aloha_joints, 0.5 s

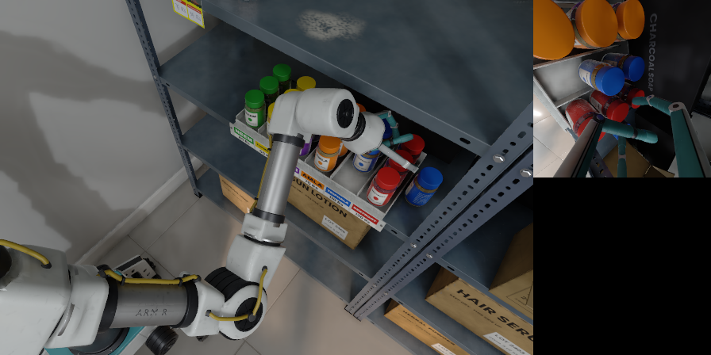R joints 37 30 -17 98 7 -89 58, 735 -443 911, 60 -35 -72, 47 -58 67, 82, tips 0 54 154, 25 14 200, -52 30 199. Torso joints 317. Base. Camera 183 -520 1573, 40 33 -85, 63 -77 0
[0.638, 0.516, -0.303, 1.716, 0.115, -1.560, 1.020, 0.47, 0.000, 0.054, 0.154, 0.025, 0.014, 0.200, -0.052, 0.030, 0.199, 0.317, 0.000, 0.000, 0.000]

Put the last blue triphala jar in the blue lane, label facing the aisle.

[0.658, 0.578, -0.246, 1.615, 0.170, -1.523, 1.001, 0.47, 0.000, 0.054, 0.154, 0.026, 0.015, 0.200, -0.052, 0.030, 0.199, 0.317, 0.000, 0.000, 0.000]
